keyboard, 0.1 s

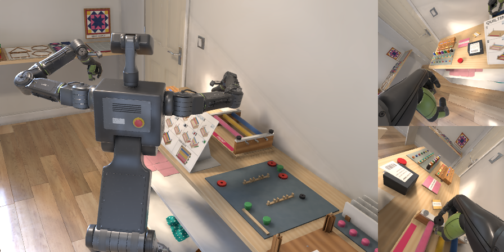R 209 870 2092, 1 100 0, -44 0 90, 13, tips 15 27 124, 15 65 126, 6 45 62, -10 43 56, -22 41 51. L -455 689 1902, 1 100 0, -33 0 -94, 16, tips 17 -26 107, 17 -69 108, 6 -44 74, -10 -40 66, -22 -39 60. Base. Camera 1857, 3 44 90, 100 -6 0

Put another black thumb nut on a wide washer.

R> x13 B 0 0 1.3
